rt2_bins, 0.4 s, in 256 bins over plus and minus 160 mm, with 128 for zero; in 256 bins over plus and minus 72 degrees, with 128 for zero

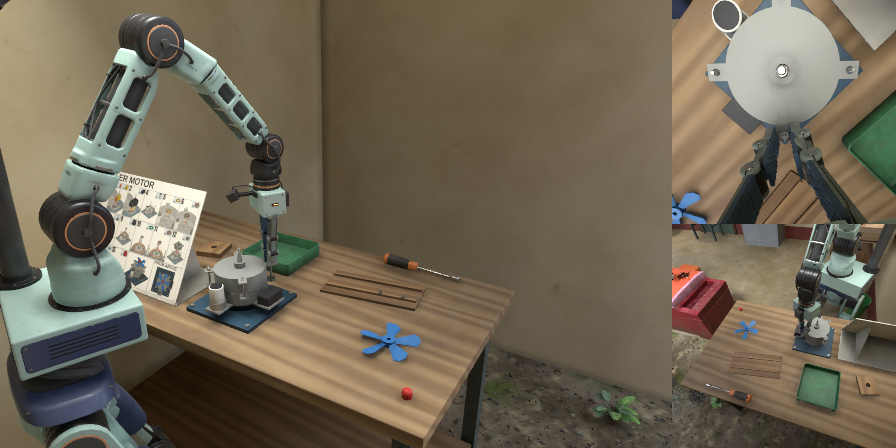R 459 71 129, -1 0 -100, 12 99 0, 16. Base. Camera -111 -1040 742, 52 76 -39, 82 -57 0

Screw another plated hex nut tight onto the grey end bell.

0 128 128 128 129 128 213 224 128 128 128
